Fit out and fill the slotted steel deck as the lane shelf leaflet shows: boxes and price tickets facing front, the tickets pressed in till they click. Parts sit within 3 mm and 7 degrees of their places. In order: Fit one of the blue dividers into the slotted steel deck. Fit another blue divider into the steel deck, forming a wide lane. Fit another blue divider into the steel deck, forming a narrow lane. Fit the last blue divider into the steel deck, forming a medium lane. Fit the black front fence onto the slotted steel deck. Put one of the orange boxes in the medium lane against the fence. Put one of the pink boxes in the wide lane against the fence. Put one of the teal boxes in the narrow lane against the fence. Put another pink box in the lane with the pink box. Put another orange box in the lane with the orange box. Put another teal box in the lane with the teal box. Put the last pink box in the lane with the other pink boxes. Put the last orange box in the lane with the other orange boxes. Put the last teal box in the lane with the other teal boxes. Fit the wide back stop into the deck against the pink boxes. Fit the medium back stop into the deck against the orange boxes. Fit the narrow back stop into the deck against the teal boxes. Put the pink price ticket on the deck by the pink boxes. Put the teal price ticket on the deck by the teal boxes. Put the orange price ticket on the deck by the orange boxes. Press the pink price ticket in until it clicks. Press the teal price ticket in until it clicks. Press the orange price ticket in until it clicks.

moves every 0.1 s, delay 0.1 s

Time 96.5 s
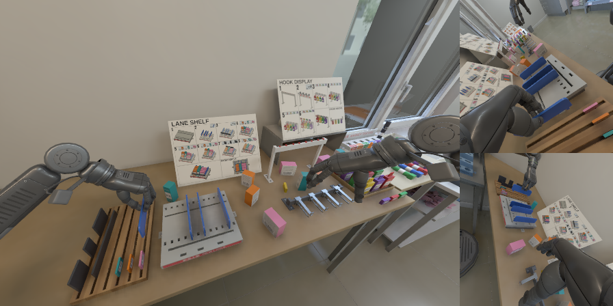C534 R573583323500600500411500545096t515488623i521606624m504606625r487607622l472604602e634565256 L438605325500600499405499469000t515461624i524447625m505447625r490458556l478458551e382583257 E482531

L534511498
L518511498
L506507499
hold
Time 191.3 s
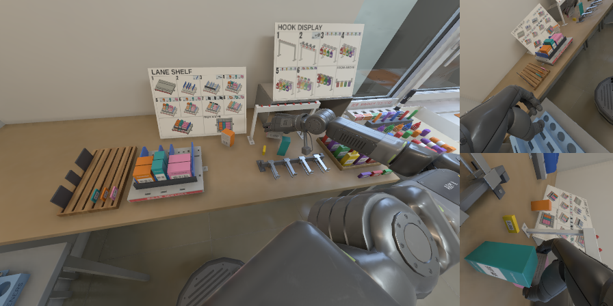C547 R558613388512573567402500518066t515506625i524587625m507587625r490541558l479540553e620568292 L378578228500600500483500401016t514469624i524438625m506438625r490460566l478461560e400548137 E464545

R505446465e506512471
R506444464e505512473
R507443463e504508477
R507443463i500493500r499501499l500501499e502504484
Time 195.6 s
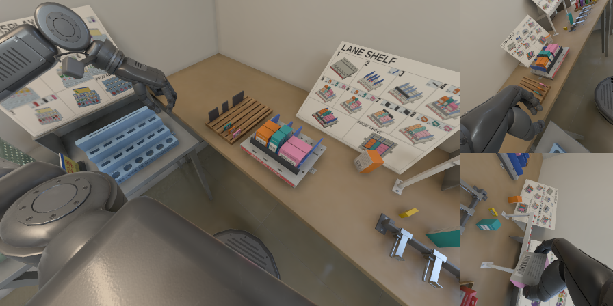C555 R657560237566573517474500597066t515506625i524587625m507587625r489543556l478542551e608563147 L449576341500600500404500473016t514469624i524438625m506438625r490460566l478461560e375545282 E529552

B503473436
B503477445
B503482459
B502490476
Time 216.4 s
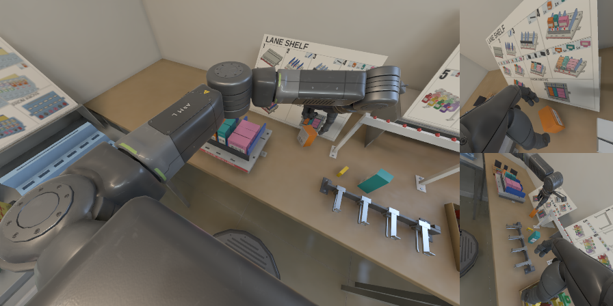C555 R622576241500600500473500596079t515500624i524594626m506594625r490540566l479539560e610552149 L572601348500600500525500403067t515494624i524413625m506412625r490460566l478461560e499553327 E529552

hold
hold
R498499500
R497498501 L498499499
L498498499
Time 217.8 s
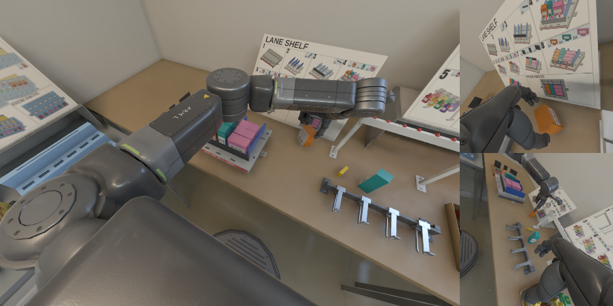C555 R622575242500600500473500596079t515500624i524594626m506594625r490540566l479539560e610552149 L571608349500600500522500403067t515494624i524413625m506412625r490460566l478461560e497557328 E529552

L499506500t500490500i500510500m500508500
Lt500486500i500513500m500512500
Li500511500m500512500
Lt500498500i499500500m501500500
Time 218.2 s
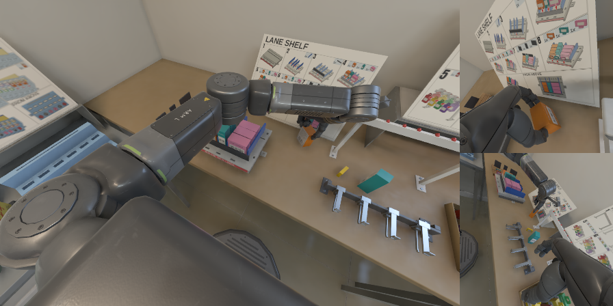C555 R622575242500600500473500596079t515500624i524594626m506594625r490540566l479539560e610552150 L571611349500600500522500402048t515485624i524422625m506421625r490460566l478461560e497559328 E529552

Lt501493499i499501499m500499499r500499498l500499498
Lt501486498i499504499m500502498r500500497l501500497
Lt501488499l501499497
Lt500487498i500509499m500507499r500500497l501499497
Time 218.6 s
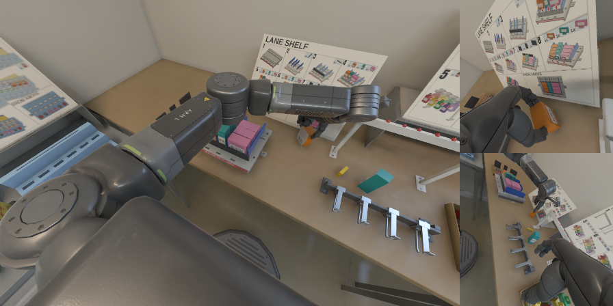C555 R622575242500600500473500596079t515500624i524594626m506594625r490540566l479539560e610552149 L571611349500600500522500402047t515483624i523421625m506421625r490460564l479461557e497559328 E529552

Li500510499m500508499r500500497
Ll500500498
L499496500t501487498r500500497l500500498
L499491500m499506499l500500498
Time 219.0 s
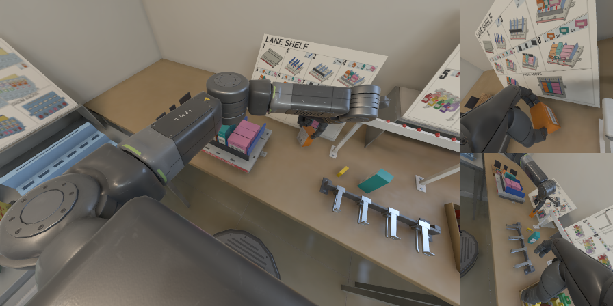C555 R622575242500600500473500596079t515500624i524594626m506594625r490540566l479539560e610552149 L571611349500600500522500402046t515483624i524423625m507422625r490460561l479460555e497559328 E529552

L498482500
L496472500500502500500t502486498i499508499r500499498l500499498e497482503
L487458502500510500500
L477450504500518500500
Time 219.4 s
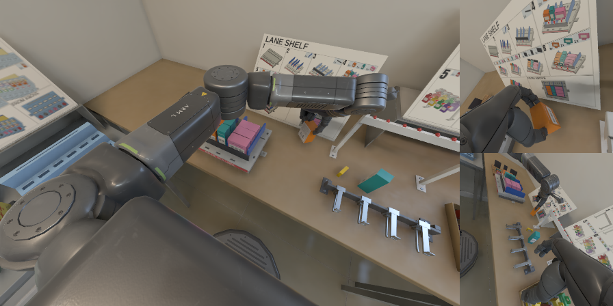C555 R621575242499600500473500596079t515500624i524594626m506594625r490540566l479539560e610552149 L570600349500600500517500401046t515483624i524423625m506422625r491459558l479459552e494553330 E529552

L465451506500527500500r499499499l500499499
L457458507500534500500
R498499500 L453468508500538500500e427486520
L453476508499539500500r500499499
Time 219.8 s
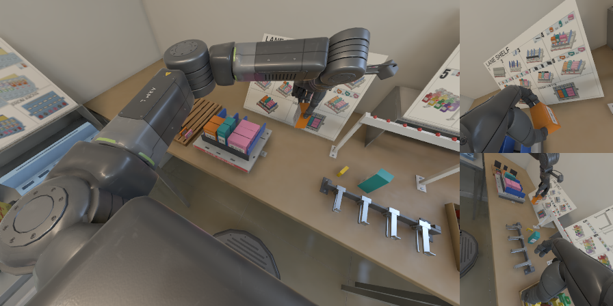C555 R621575242499600500473499596079t515500624i524594626m506594625r490540566l479539560e610552149 L557585351500600501481501402046t515483624i524423625m506422625r490458557l478458551e477547337 E529552

L454482508499539500500
L453487508499539501500
L454489508500538500500
L453491509500538500500
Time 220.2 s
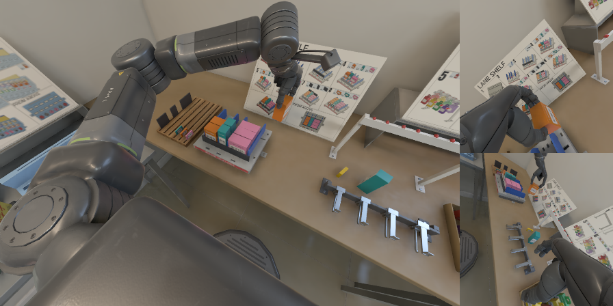C555 R622576242500600500473499596079t515500624i524594626m506594625r490540566l479539560e610552149 L537578355500600500429500429046t515483624i524423625m506422625r490458556l478458551e442548341 E529552

L453493509500538500500
L453494509499539500500
L454496509499539500500
L454497509499539500500
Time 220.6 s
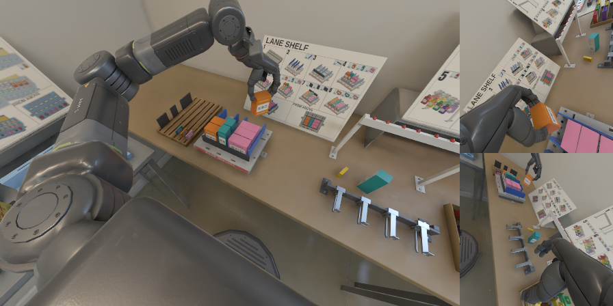C555 R622576242500600500473499596079t515500624i524594626m506594625r490540566l479539560e611552149 L519576358500600500403500474046t515483624i524423625m506422625r490458556l478458551e424552336 E529552

L453498509499539500500
L454499509499539500500e486504494
L456500509499537500500
L460500508500534501500
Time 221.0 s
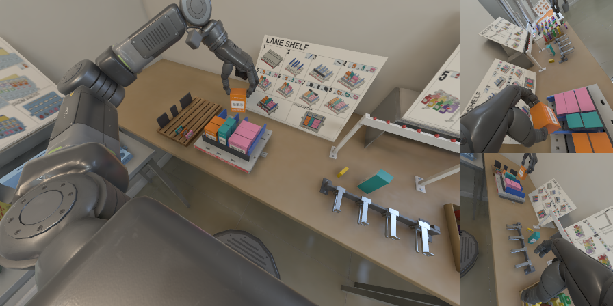C555 R622576241500600500473500596079t515500624i524594626m506594625r490540566l479539560e611552149 L503575361501600500402501520046t515483624i524423625m506422625r490458556l478458551e418554333 E529552

L470500506500526501500
L481500504499517501500
L491501502499508501500t500485498m500505499r500499500
hold
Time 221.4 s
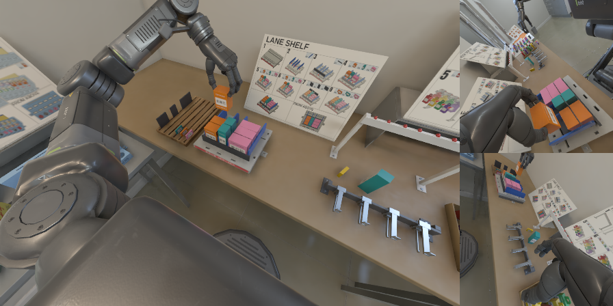C555 R622575241500600500473500596079t515500624i524594626m506594625r490540566l479539560e611552149 L492575362501600500413501549046t515483624i524423625m506422625r490458556l478458551e417554333 E529552

hold
L500499500500500501500
hold
hold
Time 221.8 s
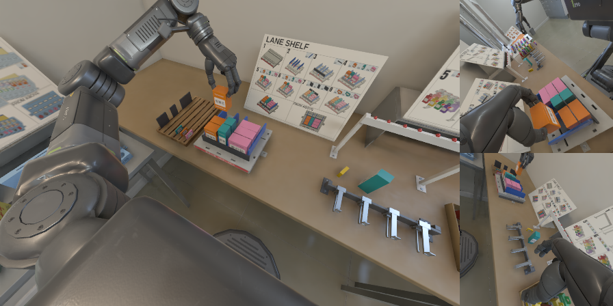C555 R622575241500600500473500596079t515500624i524594626m506594625r490540566l479539560e611552149 L492575363500600500413500550046t515483624i524423625m506422625r490457556l478458551e418554333 E529552

hold
L500500500
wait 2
L501506501
L501513501499499501500
L500522501
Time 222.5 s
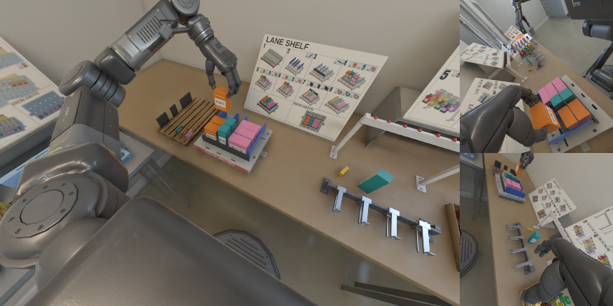C555 R622575241500600500473500596079t515500624i524594626m506594625r490540566l479539560e611552149 L492577363500600500413500550046t515483624i524423625m506422625r490457556l478458551e418554333 E529552

L500527501
L499527501
L499523500
L499517500e496503498
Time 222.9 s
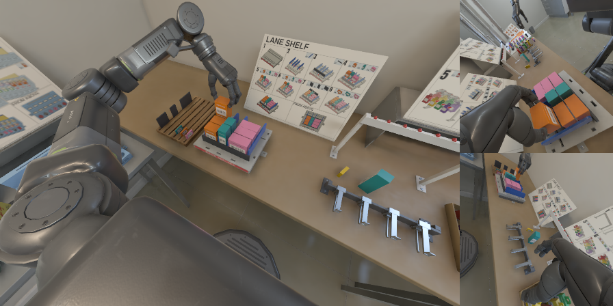C555 R622575241500600500473500596079t515500624i524594626m506594625r490540566l479539560e611552149 L493587363499600499413499549046t515483624i524423625m506422625r490457556l478458551e417558333 E529552

L500512500t502486498
L500506500
hold
hold
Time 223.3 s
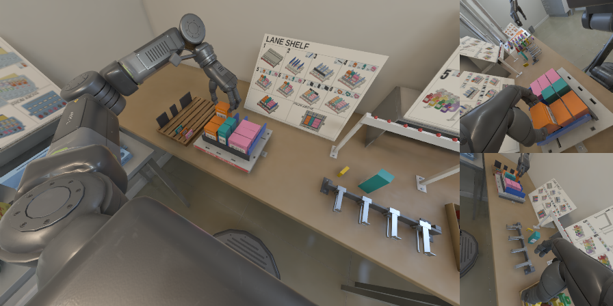C555 R622575241500600500473500596079t515500624i524594626m506594625r490540566l479539560e611552149 L493591363499600499413499549046t515483624i524423625m506422625r490457556l478458551e416559332 E529552

hold
L499504500
L498511500500501500500
L498517499
L498519498
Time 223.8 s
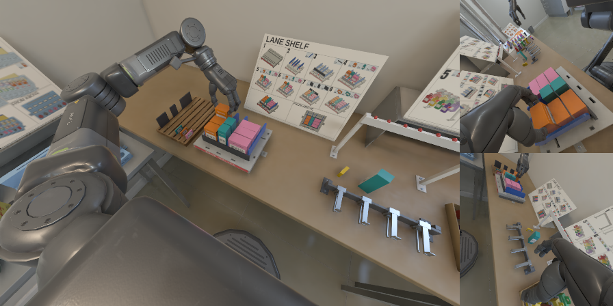C555 R622575241500600500473500596079t515500624i524594626m506594625r490540566l479539560e611552149 L492594363499600499413499550046t515483624i524423625m506422625r490457556l478458551e415560332 E529552

L499516499
L499512499t501489499i499506500m500504500
Lt500496500i500502500m500501500
L499502500t500501500i500499500m500499500
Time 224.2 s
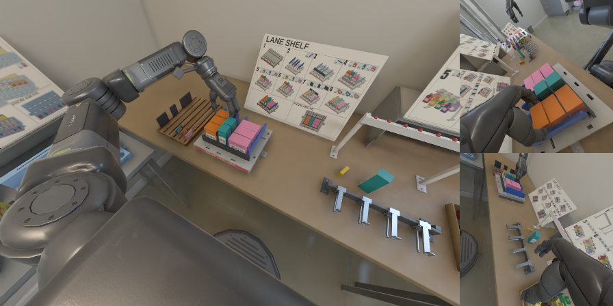C555 R622575241500600500473500596079t515500624i524594626m506594625r490540566l479539560e611552149 L492600362499600499413499550046t515483624i524422625m506422625r490457556l478458551e414562331 E529552

Lt500501500
Lt500502500i500498500m500498500
Lt500502500i500498500m500498500
Lt500506500i500495500m500495500r500501501l500501501
Lt500505500i500497500m500497500r500500503l500500503
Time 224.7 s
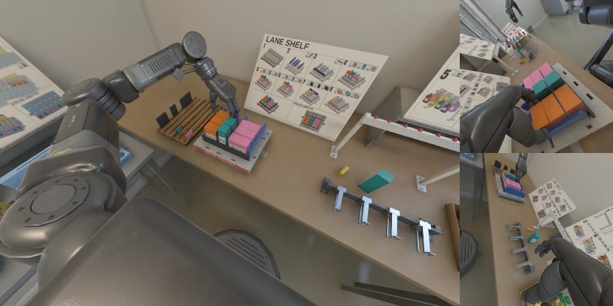C555 R622575241500600500473500596079t515500624i524594626m506594625r490540566l479539560e611552149 L492600362499600499413499550052t515486625i524419625m506419625r490457556l478458551e414563331 E529552

Lt500503500i500498500r500502506l500501504
Lr500501503l501503504
L500498500r500503504l501502505
L500492500r500502504
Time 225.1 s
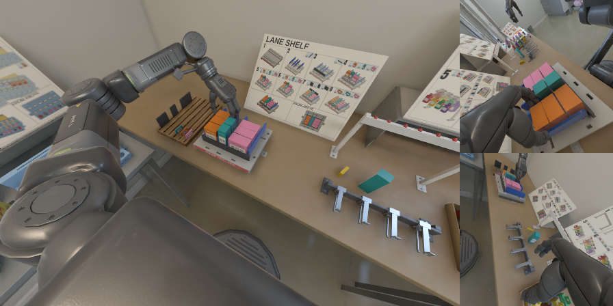C555 R622575241500600500473500596079t515500624i524594626m506594625r490540566l479539560e611552149 L492600362499600499413499550059t515490624i524417625m506417625r490459561l479461556e414562331 E529552

L501483500t500497500i500503500m500503500r500501505l500500503
L506470498500498500500t500495500i500505500m500505500l500500502
L514462493500496500500m500505500
L530468484499491500500t500499500i500501500m500501500e510486506
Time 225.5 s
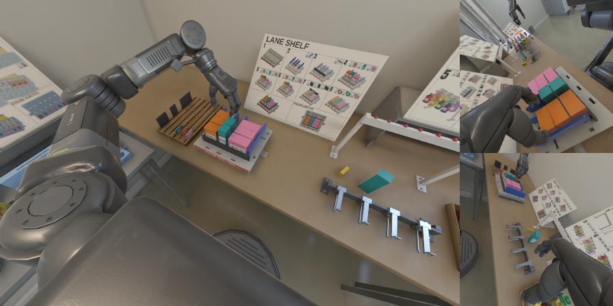C555 R622575241500600500473500596079t515500624i524594626m506594625r490540566l479539560e611552149 L493592361499600499413499549052t515487625i524420625m506420625r490460566l479461559e415561331 E529552

L545481476498487501500t500495500i500503500m500502500r500499499l500500499
L555493471497484501500t500499500i500501500m500501500r500499500l501500500
L559498470497483501500t500496500i500502500m500503500
L561500469497482500500t500501500i500499500m500501500r500500501
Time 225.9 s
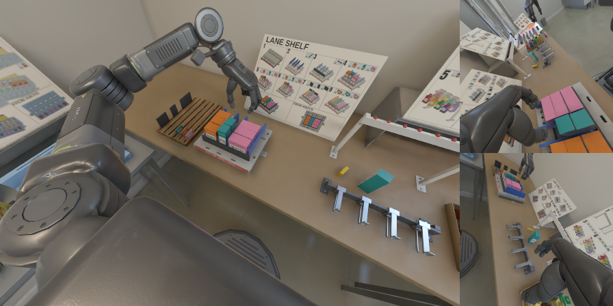C555 R622575241500600500473500596079t515500624i524594626m506594625r490540566l479539560e611552149 L511585352498600496405499532047t515484625i524423625m506422625r490459566l479461559e421557335 E529552

L560499468497482500500t500501500m500499500
L560499468497482499500t500501500m500499500e538493510
L560499468497481499500e543490509
L560500468497481499500e547490507
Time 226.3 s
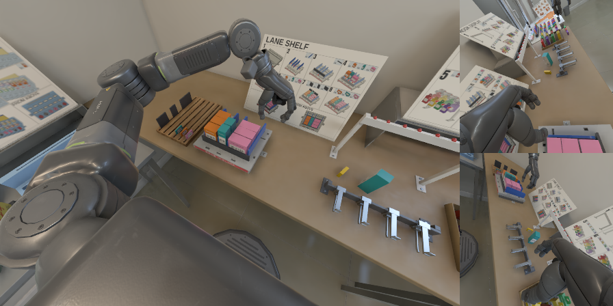C555 R622576242500600500473500596079t515500624i524594626m506594625r490540566l479539560e610552149 L535586339499600492400499509047t515485625i524422625m506422625r490460566l479461560e435556339 E529552

L559500468497482499500e551493505
L559499469497482499500e556491501
L559499469497482499500e559490497
L559499469498482499500e561489492
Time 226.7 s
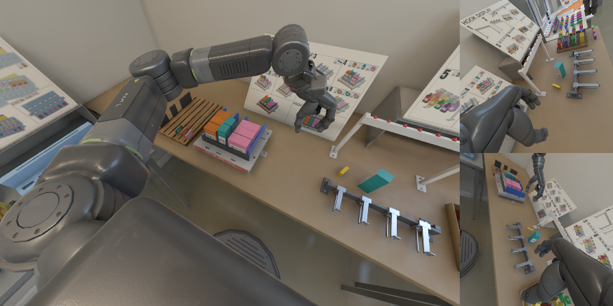C555 R622576242500600500473500596079t515500624i524594626m506594625r490540566l479539560e610552149 L562585325502599487402499481047t515484625i524422625m506422625r490460566l479461560e461551341 E529552

L558500469498481499500e560490488
L559499469498481498500
L559500469497481498500
L558500469497482498500
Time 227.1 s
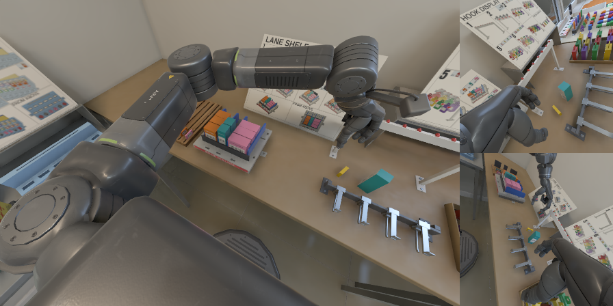C555 R622576242500600500473500596079t515500624i524594626m506594625r490540566l479539560e610552149 L583585314506599485408499460047t515484625i524422625m506422625r490460566l479461560e479548337 E529552

L556502470498482498500e558489466
L547513475499485498500e550494467
L535524482499489498500e535504474
L519528491499493499500
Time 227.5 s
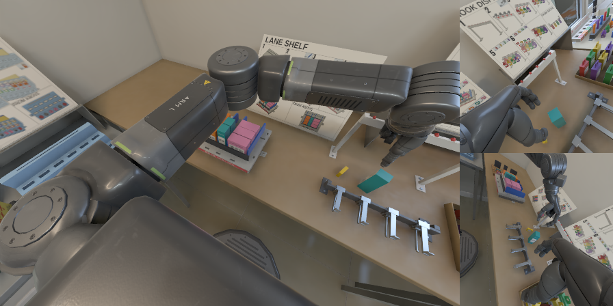C555 R621576242500600500473500596079t515500624i524594626m506594625r490540566l479539560e610552150 L603589303511598484419499441047t515484625i524422625m506422625r490460566l479461560e501546325 E529552

L506521498
L499513501
hold
hold
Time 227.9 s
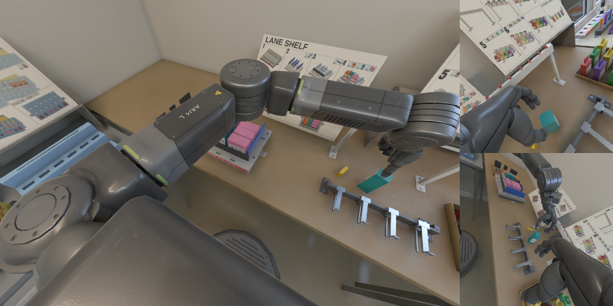C555 R621576242500600500473500596079t515500624i524594626m506594625r490540566l479539560e610552150 L607597301513598483422500438047t515484625i524422625m506422625r490460566l479461560e506550321 E529552

hold
L500504499
L501510499
L502517498
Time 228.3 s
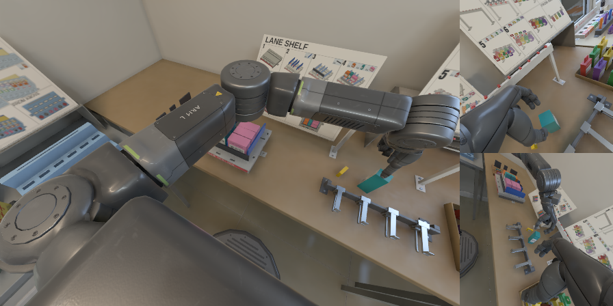C555 R621576242500600500473500596079t515500624i524594626m506594625r490540566l479539560e610552150 L607598301513598484422500438047t515484625i524422625m506422625r490460566l479461560e506550321 E529552

L502520498
L502518497500500499500
L501512498t500497500i500503500m500503500
L500506499t500491500i500508500m500508500
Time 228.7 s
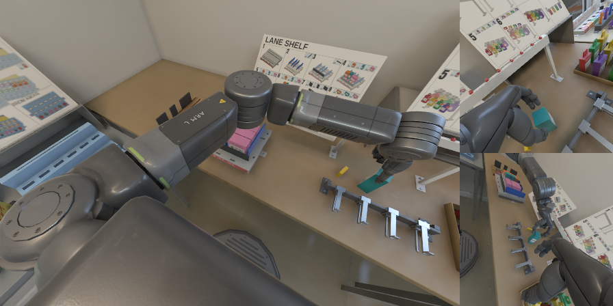C555 R621576242500600500473500596079t515500624i524594626m506594625r490540566l479539560e610552150 L609606300513598484422500438047t515484625i524422625m506423625r490460566l479461560e507556320 E529552

Lt500488500i500512500m500512500
Lt500488500i500512500m500512500
Lt500497500i500501500m500502500r500500499
Lt501494498i499501499m500502498r500500498l500500498
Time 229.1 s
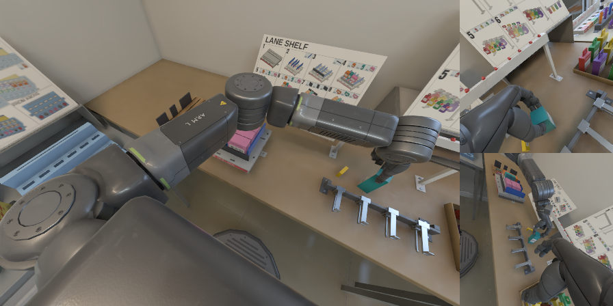C555 R621576242500600500473500596079t515500624i524594626m506594625r490540566l479539560e610552150 L609606300513598484422500438028t515475625i524433626m506433626r490460566l479461560e507556320 E529552

Lt501487496i499503498m500504497r500500497
Lt501487496i499506498m500506497r500500497l500500497
Lt500487497i499507499m500507498r500500497
Lr500500497l501500497
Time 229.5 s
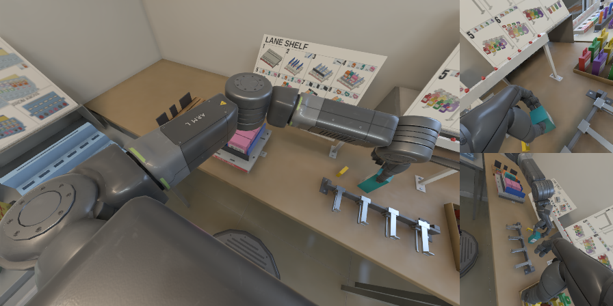C555 R621576242500600500473500596079t515500624i524594626m506594625r490540566l479539560e610552150 L609606300513598484422500438026t516473624i524432625m506432625r491460563l479461557e507556320 E529552

Lr500500497
L498495501r500500497l500499498
L498489502t501487497r499500497l500500498
L496479502
